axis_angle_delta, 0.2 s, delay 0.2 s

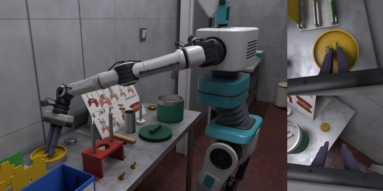R 453 -254 207, 40 25 -88, 54 -84 0, 40. L 544 636 37, -5 47 -88, 99 11 0, 12. Base. Camera -319 1171 564, 55 -78 -29, -82 -58 -1

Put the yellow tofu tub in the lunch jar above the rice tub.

left position: 0.1 -0.1 2.0; rotation: -0.02 0.03 -1.00 1.5; gripper: 0.0
base: 0.0 0.0 0.0
